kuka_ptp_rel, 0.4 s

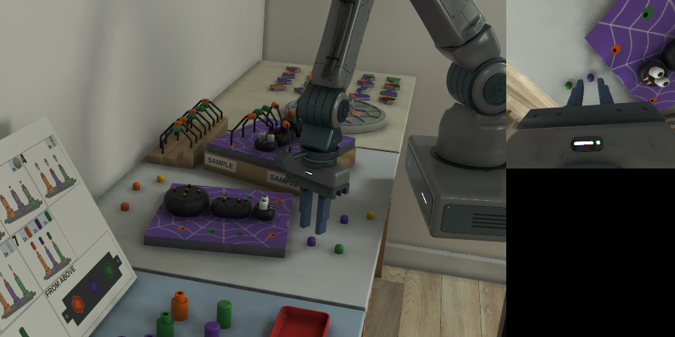R joints -17 34 22 125 -28 26 13, 388 235 843, 0 0 -100, 75 -66 0, 26. Torso joints 520. Base. Camera 465 1450 1419, 3 -93 -36, -100 -5 5

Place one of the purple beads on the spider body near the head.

PTP_REL {A1 -1.60, A2 1.76, A3 -1.89, A4 -0.07, A5 -1.05, A6 -1.94, A7 1.50}
